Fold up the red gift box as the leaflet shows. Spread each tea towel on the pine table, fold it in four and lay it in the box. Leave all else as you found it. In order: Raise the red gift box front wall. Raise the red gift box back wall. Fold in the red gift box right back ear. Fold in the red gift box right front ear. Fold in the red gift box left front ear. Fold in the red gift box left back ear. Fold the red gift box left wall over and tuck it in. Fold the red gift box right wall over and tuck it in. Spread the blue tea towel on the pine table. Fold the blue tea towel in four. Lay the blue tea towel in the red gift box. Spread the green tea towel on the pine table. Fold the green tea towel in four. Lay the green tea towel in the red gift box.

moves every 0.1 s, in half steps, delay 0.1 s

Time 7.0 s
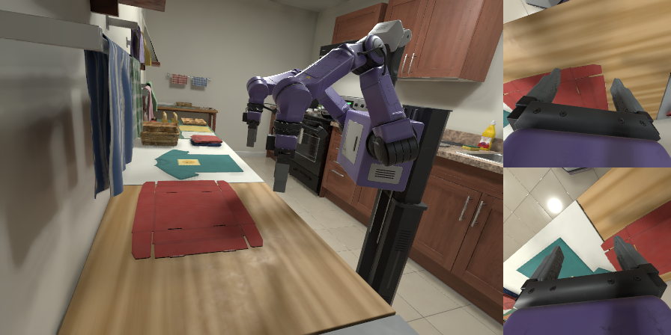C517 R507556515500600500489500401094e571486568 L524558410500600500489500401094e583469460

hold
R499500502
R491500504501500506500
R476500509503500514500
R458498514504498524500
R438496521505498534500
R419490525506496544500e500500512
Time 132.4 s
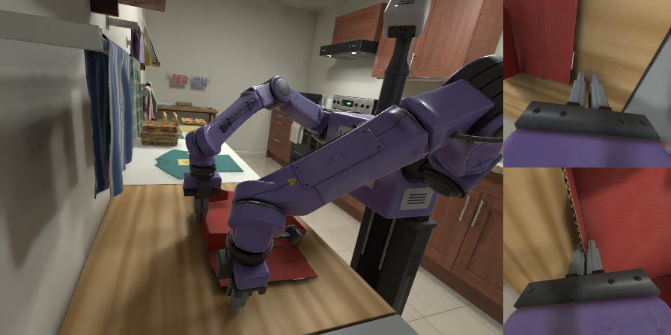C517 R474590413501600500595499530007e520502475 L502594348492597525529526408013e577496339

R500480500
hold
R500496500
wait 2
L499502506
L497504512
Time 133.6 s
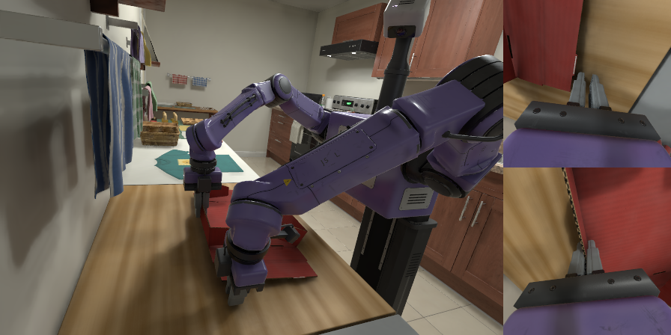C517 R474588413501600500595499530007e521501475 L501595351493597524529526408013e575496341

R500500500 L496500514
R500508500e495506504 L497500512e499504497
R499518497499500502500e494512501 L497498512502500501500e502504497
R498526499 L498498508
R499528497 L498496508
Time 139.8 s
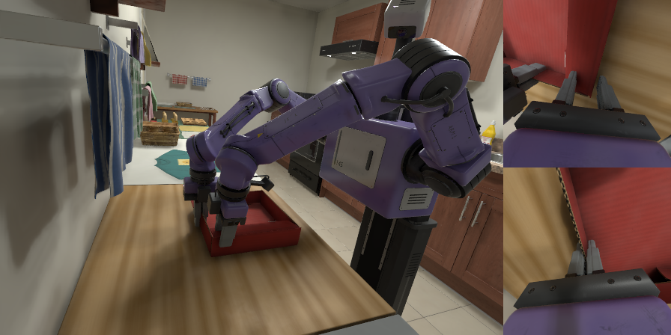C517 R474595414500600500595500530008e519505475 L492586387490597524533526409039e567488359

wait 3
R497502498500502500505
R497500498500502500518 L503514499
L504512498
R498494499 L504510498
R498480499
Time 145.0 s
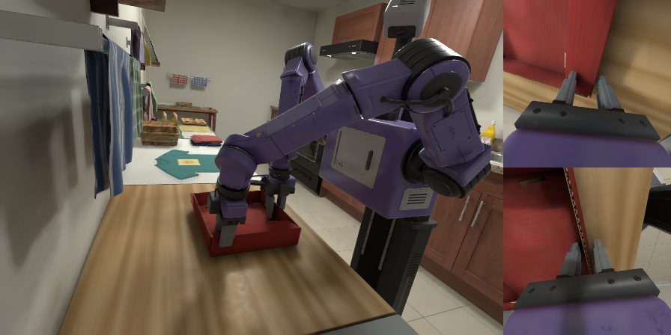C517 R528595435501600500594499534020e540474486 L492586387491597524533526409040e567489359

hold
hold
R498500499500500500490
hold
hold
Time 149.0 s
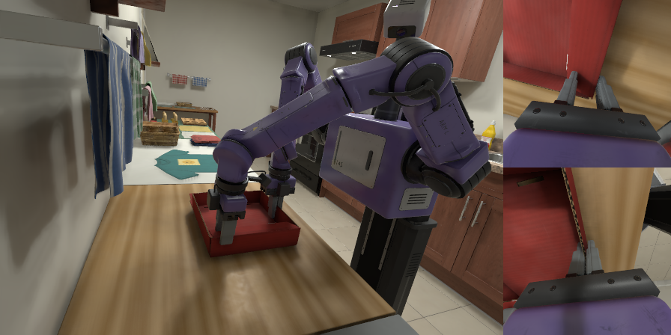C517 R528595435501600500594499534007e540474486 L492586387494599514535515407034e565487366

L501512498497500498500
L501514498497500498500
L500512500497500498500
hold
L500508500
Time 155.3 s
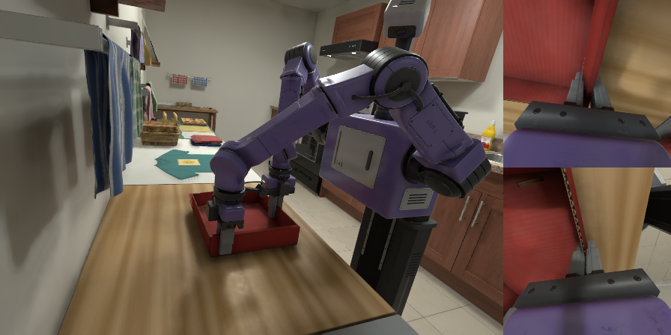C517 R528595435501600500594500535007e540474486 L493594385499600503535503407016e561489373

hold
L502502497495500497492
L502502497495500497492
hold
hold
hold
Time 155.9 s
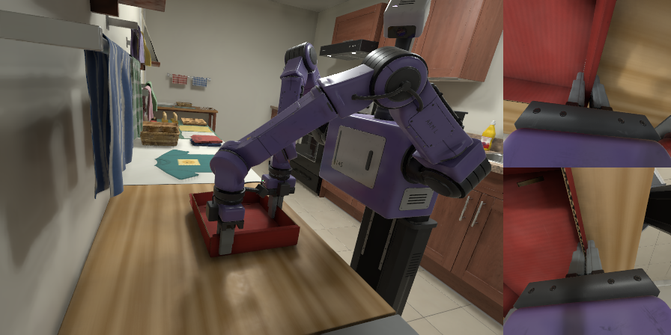C517 R528595435501600500594499535007e540474486 L493594385499600502535503407015e561489373

hold
L501502494487500494510
L502500492481500493500
L501500494477500491500
L502500497479500492503
L502500497481500493500
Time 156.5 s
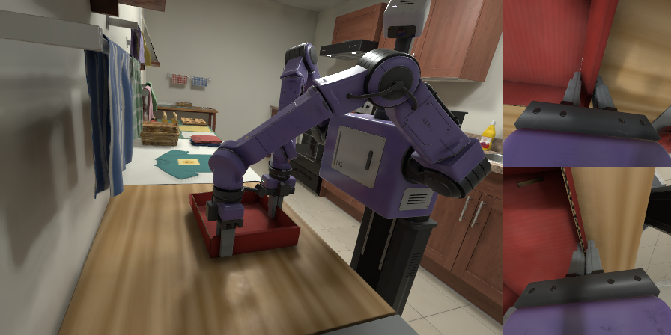C517 R528595435500600500594500535007e540474485 L494594384503600494535493407028e559490379

L502502497483500494500e489508529
L500502496486500496500
hold
hold
L500504496498500499491
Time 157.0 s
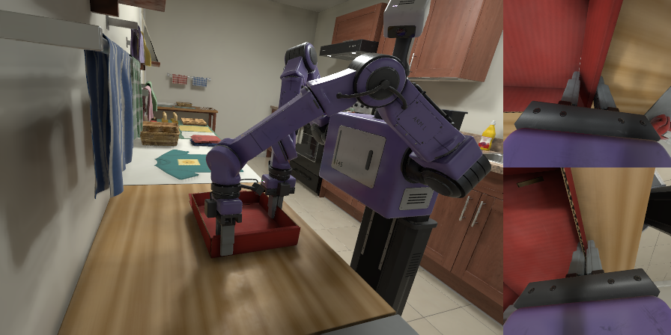C517 R528595435500600500594500535007e540474485 L494594384506599484535483408028e558490383

hold
hold
L502504497
L502504497498502499490
hold
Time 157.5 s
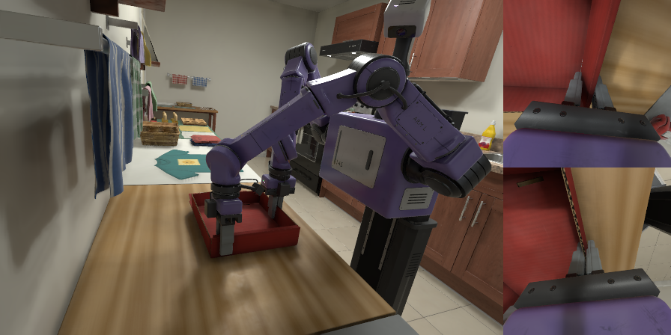C517 R528595435500600500594500535007e540474485 L494594383506599485535483408018e558490382

hold
hold
L502506497498500499492
L502506497498500499492
L502506497497500498492
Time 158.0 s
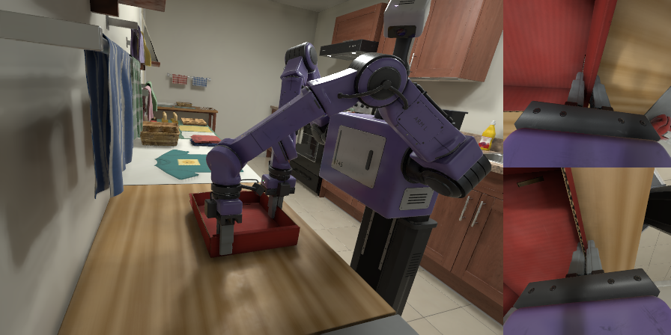C517 R528595435500600500594500535007e540474485 L494594383505599486535485408016e558490381

hold
hold
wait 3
L502506497492500498504
L502508497
L502510497
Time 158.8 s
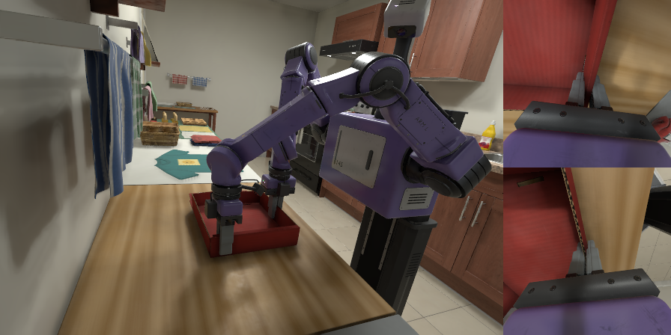C517 R528595435500600500594500535007e540474485 L494594384505599487535486407016e558490381

L502512497494500499504
hold
L502514497
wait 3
L502514497490500496490
L503512495485500493500
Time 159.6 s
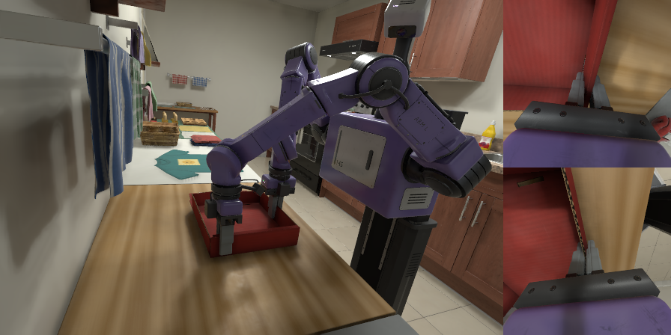C517 R528595435500600500594500535007e540474485 L494594383505599486535485408016e558490381

L503512495481500493500
L503510495477500491500
L504510493477500491500
L504508493476502490500e487518532
L504508493476502490500e487520525
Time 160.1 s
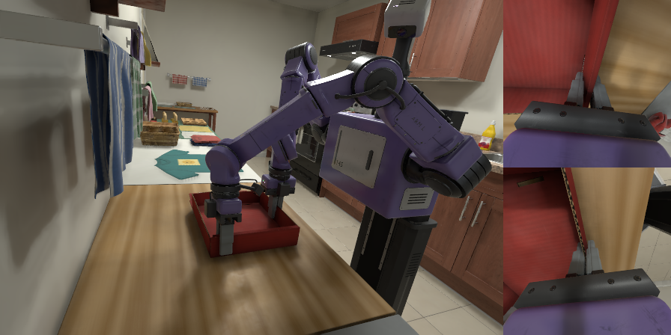C517 R528595435500600500594500535007e540474485 L494594383507598480535479409018e557491385

L504506493476500490500e487520525
L503506495479500492500e488518523
hold
hold
hold
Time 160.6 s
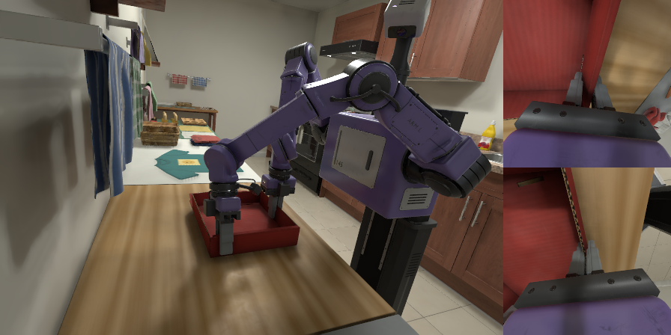C517 R528595435500600500594500535007e540474485 L494594383510596474534472410021e556493385

hold
L504502498497500498510
L502498501504500500505
L498496503510500504500
L497492505511500505500
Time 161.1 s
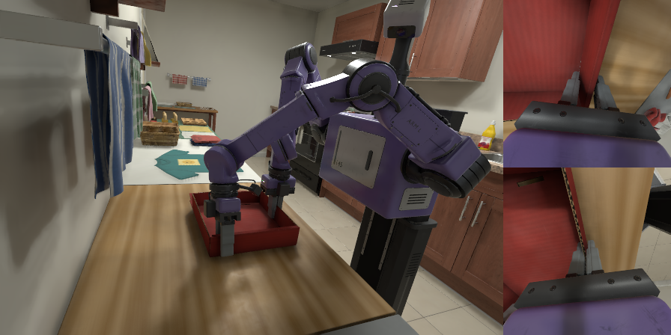C517 R528595435500600500594499534007e540474486 L494594383509597476534475409026e557492384

L500494504513500506504
L500498504513500506500
hold
L499500502
hold
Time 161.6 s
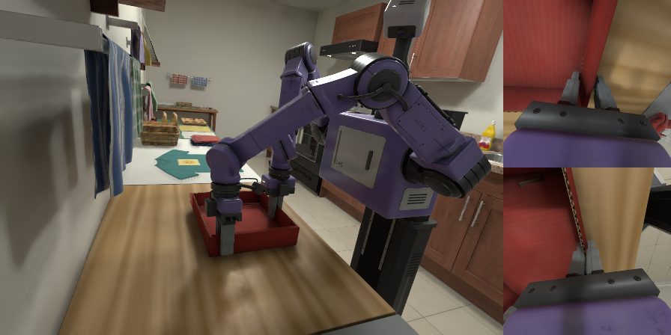C517 R528595435500600500594499534006e540474485 L494593384506598484535482408030e558491380

hold
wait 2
L501486503506500501500
L502472504510500504500
L507460507513500506500
L512458507513502506500
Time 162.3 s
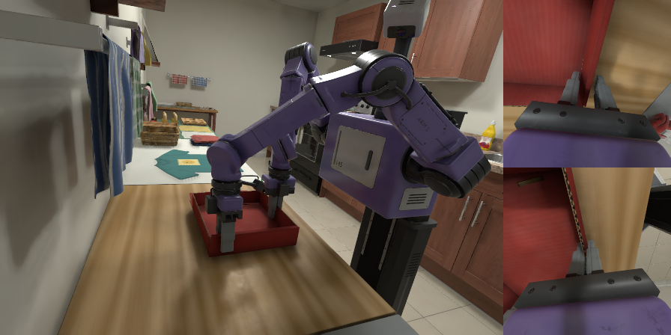C517 R528595435500600500594499534006e540474485 L494590384504599488535487407030e560488378

L517458510514502504500
L521462511514502504500
L525464513516500505500
L529468513514500504500
L537476513510500504500
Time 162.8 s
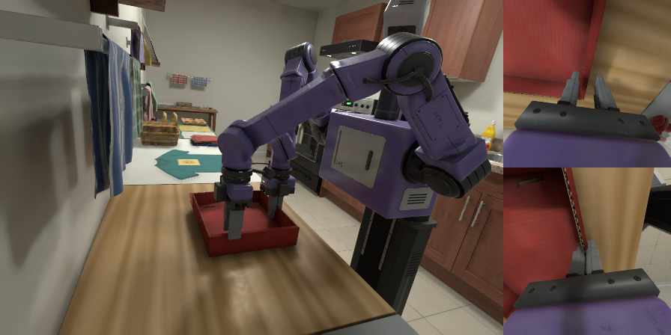C517 R528595435500600500594499534006e540474485 L498582387500600498535498406030e567482373

L544484508
L550492507
L552498504501500498497e532478487
L553504502
L550508498
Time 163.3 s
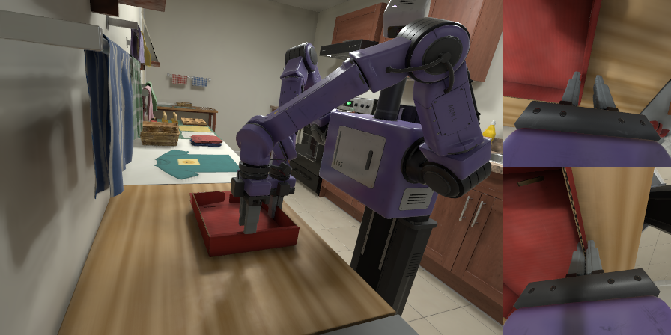C517 R528595435500600500594499534006e540474485 L508580388500600500535500406027e574476370

L536512499
L522514499500500500500
L507514500
L502516501
L500516500
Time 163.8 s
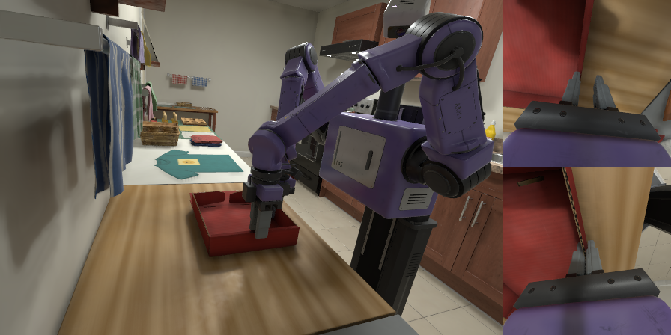C517 R528595435500600500594499534006e540474485 L513583388500600500535500406027e576475370

L500514500
L500512500
hold
hold
L500514500
L500516500
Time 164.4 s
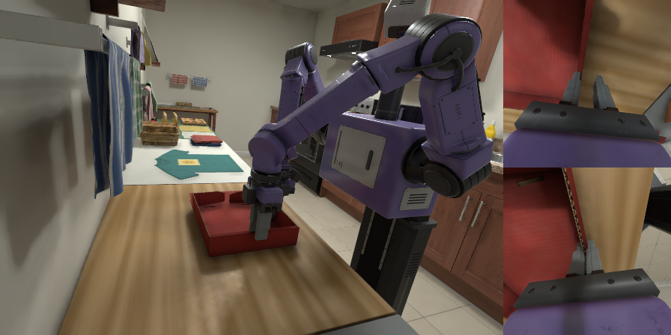C517 R528595435500600500594500534006e540474485 L513584388499600501535501406027e575475370

L501518498
L501520498
L501522498
L501524498
hold
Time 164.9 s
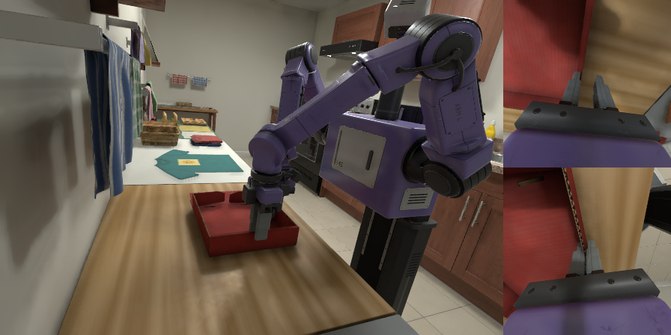C517 R528595435500600500594500534007e540474485 L513584388499600501535502406027e575476370

hold
hold
L501514498
L501504498
L501494498
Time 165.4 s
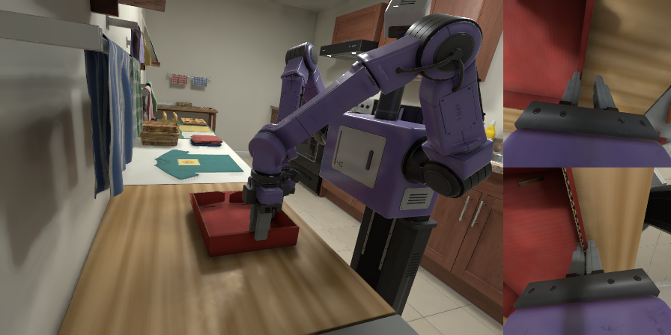C517 R528595435500600500594500534007e540474485 L513584388499600501535502406027e575476370

L500486500497500498503
L498484508498500499503
L495486516
L493498519
L493510519
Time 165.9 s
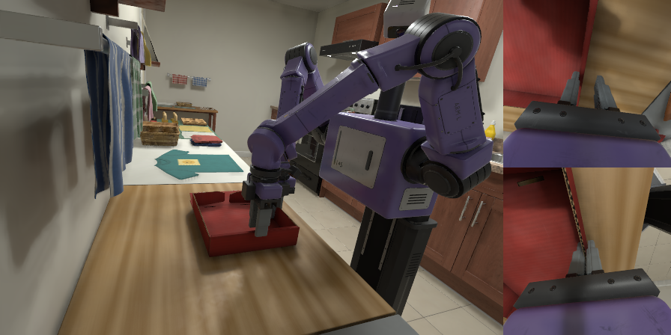C517 R528595435500600500594499534007e540474486 L512582390500600500535500406030e576475371

L493524515
L496534510500500500497
L498542503
L500546500
L500546500
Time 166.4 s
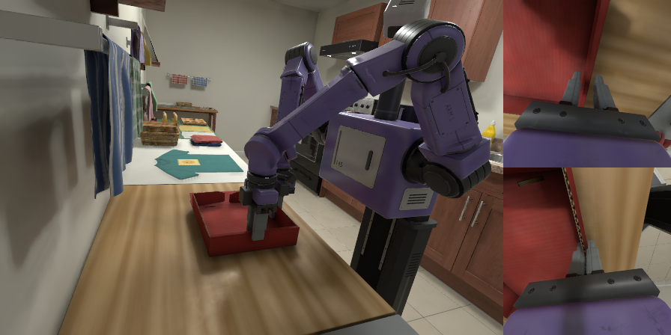C517 R528595435500600500594500534006e540474485 L511588392500600500535500406027e571478373

L500544500
L500532500
hold
hold
hold
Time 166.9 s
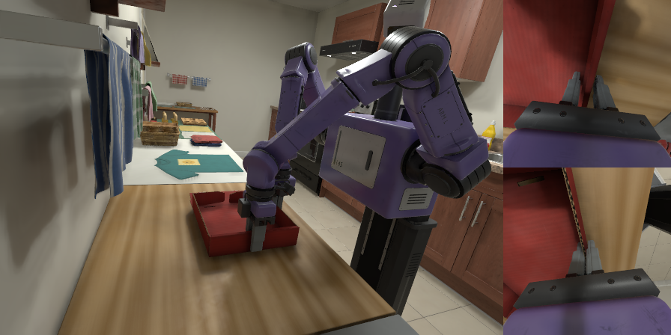C517 R528595435500600500594500534006e540474485 L511594392500600500535500406027e568480374

hold
L500500500500500500490
hold
hold
hold
L500500500500500500492
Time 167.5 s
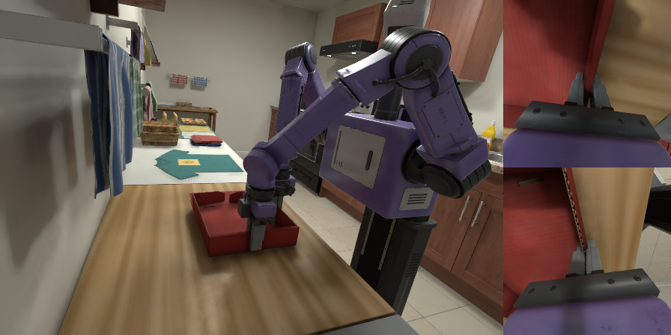C517 R528595435500600500594500534007e540474485 L511594392500600500534500406017e568480374

hold
hold
hold
L500500500500500500493
hold
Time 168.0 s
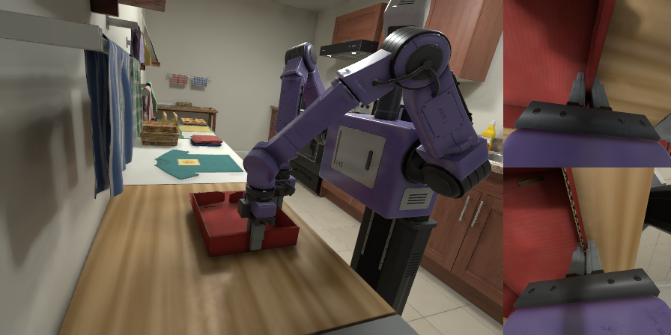C517 R528595435500600500594500534007e540474485 L511594392500600500534500406013e568480374

R500500500501500498510
R500498500501500498507
R500498500500500500509
hold
R500488500
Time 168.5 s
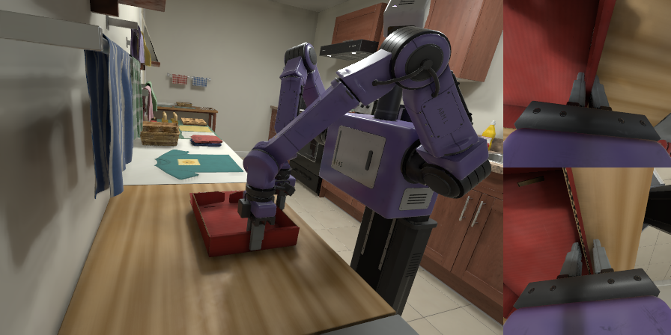C517 R528595435501600501594499534026e540474486 L511594392500600500534500406013e568480374

R500472500
R500454500
R500446500
R500444500
R500444500
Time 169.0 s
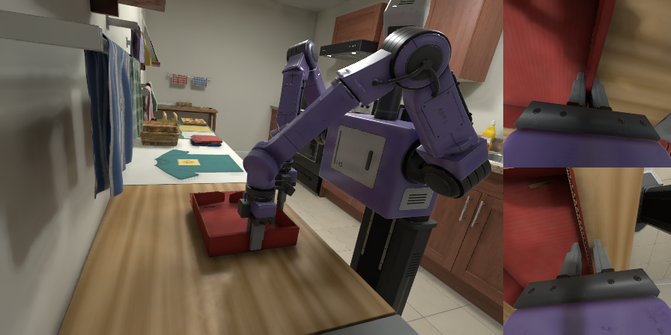C517 R528586435500600500594500534026e543471491 L511594392500600500535500406013e568480374

R498450503501504498500
R493460512499510497500
R488472523499516497500
R481480531498522496500
R475484536499524494500
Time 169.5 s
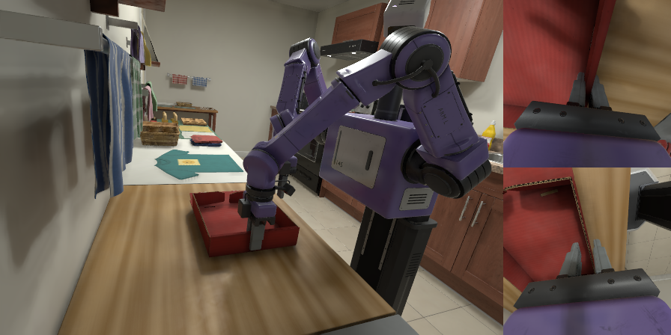C517 R526578438502600500596498527026e545468498 L511594392500600500535500406013e568480374

R471486539499528494500
R468488541499530494500e495500542
R466490545499532494500
R462492547499534494500
R458492549499536494500
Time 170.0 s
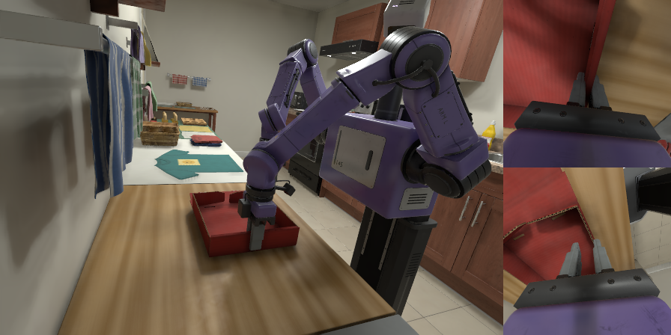C517 R520576446506600497600495506026e544468507 L511594392500600500535500406013e568480374

R454492552499536494500
R451494552497538493500
R450496554497540493497
R449498553497540493500
R446500554499540494500
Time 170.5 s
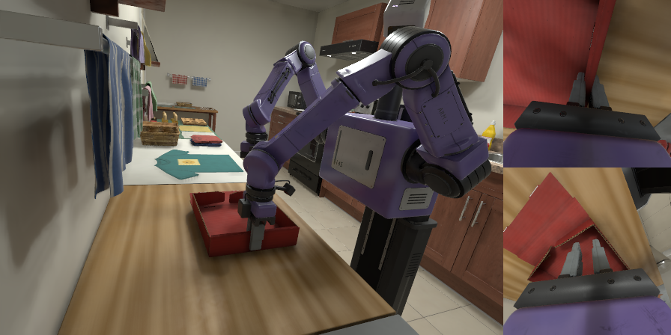C517 R510575457509599493597490479023e544469515 L511594392500600500535500406013e568480374

R446502554499542494500
R446502554499542494500
R445504555497542493500 L500500500502500501500
R446506554497542493496 L500500500503500502500
R444510552497542493500 L500500500506500501500
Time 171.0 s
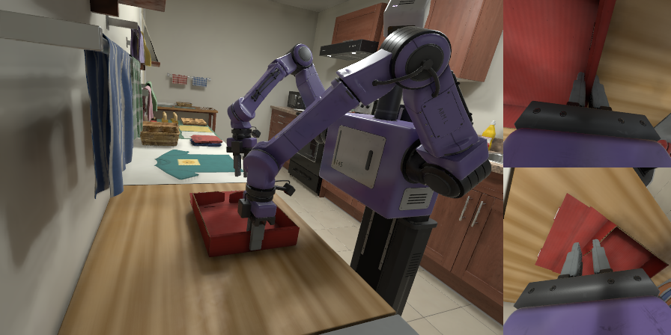C517 R498575468511599488586484452019e542471520 L511594392500600501534501406013e568480374

R445514551499542494500 L500500500508500502500
R446516549499540494500 L501500498508500502500
R447518547498540496500 L503500499508500502500
R449522544496538495500 L503500499508500502500
R451528541497538493496
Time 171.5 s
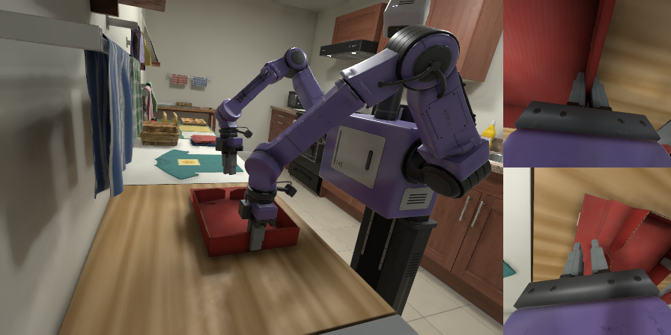C517 R487579478511598483568480429019e538475523 L511594391498600506534506406013e569480370

R454532537499536494500 L500500500
R458536530499534494500
R463540526498532496500
R471542517498532496500
R478544512498528496500
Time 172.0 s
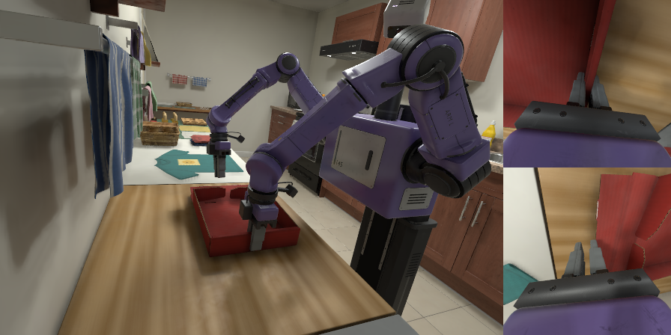C517 R479586484511597478548476416015e532480524 L511594391497600507534507406013e570480369

R484544507499526497500
R492540502499524497500
R496532500498518499500
hold
hold
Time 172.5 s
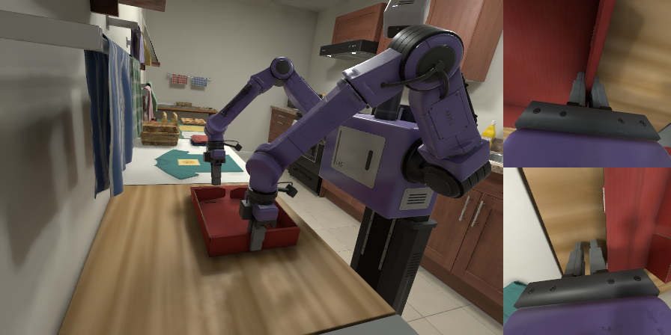C517 R477594485509597476534474410015e528483523 L511594391497600507534507406013e570480369

R500502500500502500500
hold
hold
R505502489
R508502479
R511502474
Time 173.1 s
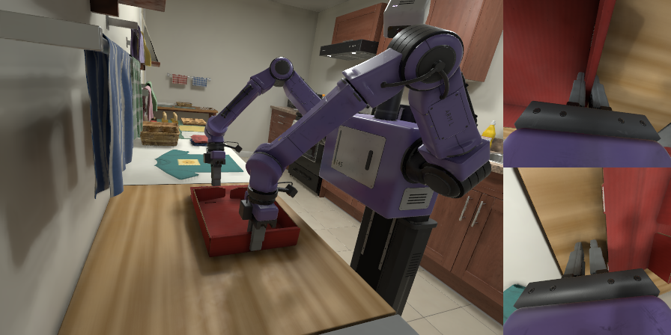C517 R477594484509597476533474409015e528483522 L511594391497600507534507406013e570480369

R509500477
R507500481
R505500484
R505500489 L500500500498500499500
R504500490 L500500500496500500500
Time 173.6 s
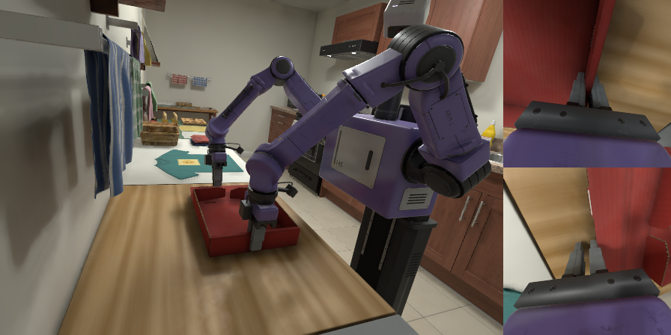C517 R478594480509597476533474409014e528483519 L512594391498600507534507406013e570480369

R504500490 L499500502494500499500e495500511
R504498490 L498500503492500498500e494500513
R504496490498498499500 L497500505494500499500e494502513
R505494489496498500500 L499500506494500499500
R505494489494498499500
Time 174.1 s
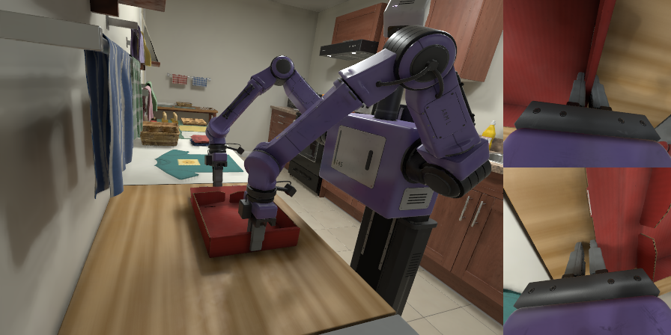C517 R479594479509597476533474409014e528483519 L511594391500600501534501406013e569480372

R506492487492500498500 L500500504497500498500
R508488484490500496500
R508484479490500496500 L497502505498500499500
R510482476490498496500 L499502506
R509480475490498496500 L499502506498500499500
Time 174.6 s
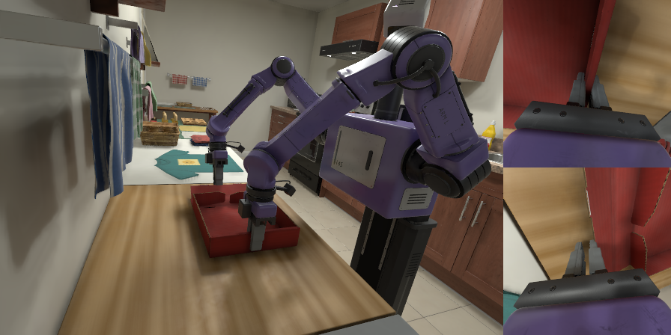C517 R480591477510595471532469411013e529482522 L512594391500600499534499406013e568480373

R511480471490498496500
R512480470490498496503
R513480468
R512482470493498496505
R512484470493500496500
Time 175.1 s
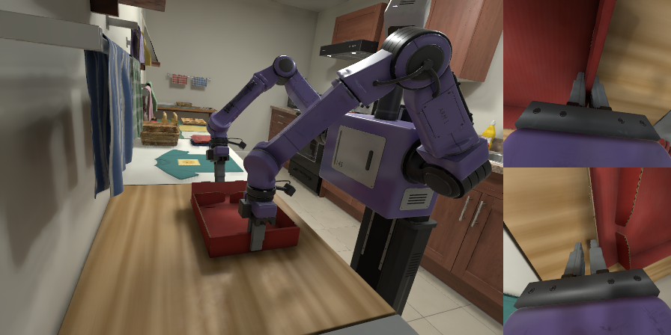C517 R482587471512593466532464412018e530482523 L512594391500600499535499406013e568480374

R512488470493500496505
R513490468492500498500
R513490468494500499503
R513490468
R510490469498500499503
